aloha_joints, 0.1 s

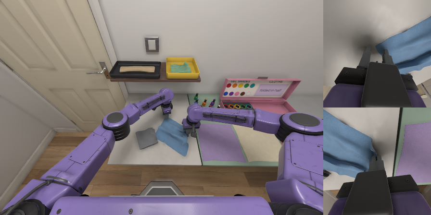R joints 90 45 67 107 -74 -80 80, 463 -174 34, 1 0 -100, 9 -100 0, 3. L joints 76 -9 85 33 -66 -93 -5, 595 -29 25, -3 -1 -100, -97 -26 3, 36. Torso joints 747. Base. Head 0 50. Camera 127 -1 678, 64 0 -77, 0 -100 0
[1.327, -0.153, 1.484, 0.574, -1.153, -1.621, -0.081, 0.38, 1.571, 0.794, 1.171, 1.859, -1.296, -1.405, 1.403, 0.03, 0.747, 0.000, 0.000, 0.000, -0.001, 0.872]

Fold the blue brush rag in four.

[1.329, -0.153, 1.482, 0.575, -1.157, -1.616, -0.083, 0.38, 1.572, 0.783, 1.174, 1.843, -1.286, -1.407, 1.379, 0.01, 0.747, 0.000, 0.000, 0.000, -0.002, 0.871]
